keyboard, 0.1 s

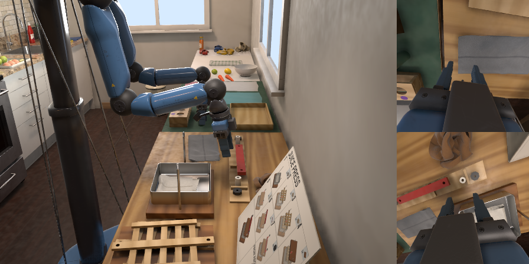R 89 552 1117, 20 98 -1, -25 4 -97, 48. L 7 624 1590, -1 100 -6, -14 -6 -99, 46. Base. Camera 709, -1 40 92, 100 3 0

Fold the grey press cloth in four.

R> s9 q2 L> a1 f2 s1 q2
